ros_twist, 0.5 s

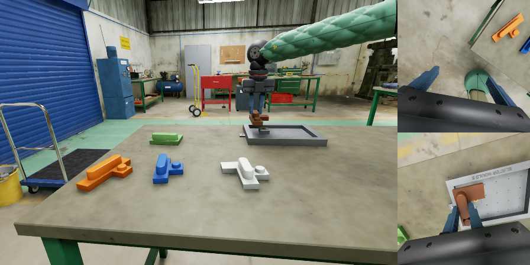R 944 -263 95, 0 0 -100, -37 -93 0, 22. L 611 427 239, 0 0 -100, 0 -100 0, 110. Camera 282 138 262, 92 -24 -32, -26 -97 -3

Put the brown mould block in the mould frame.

right_twist: {linear: {x: 0.003, y: 0.000, z: -0.044}, angular: {x: 0.00, y: 0.00, z: 0.00}}
right_gripper: {position: 0.000}
left_twist: {linear: {x: 0.000, y: 0.000, z: 0.000}, angular: {x: 0.00, y: 0.00, z: 0.00}}
left_gripper: {position: 0.110}
